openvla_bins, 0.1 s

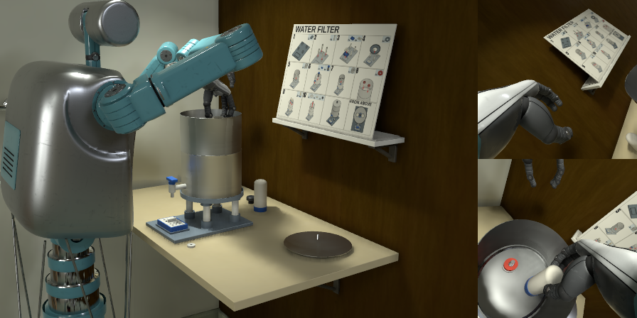R -63 -121 1698, -1 97 22, 77 -14 63, 36, tips 15 21 124, 25 71 126, 6 72 125. L -54 -242 1921, 49 84 22, -87 49 7, 46, tips 15 -16 124, 24 -77 125, 6 -78 126. Base. Camera 618, 1 -97 -23

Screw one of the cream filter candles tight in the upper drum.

128 128 128 128 164 137 55 128 128 128 128 128 128 128 128 128 128 128 128 128 128 128 122 128 128 128 128 128 128 128 128 128 128 128 128
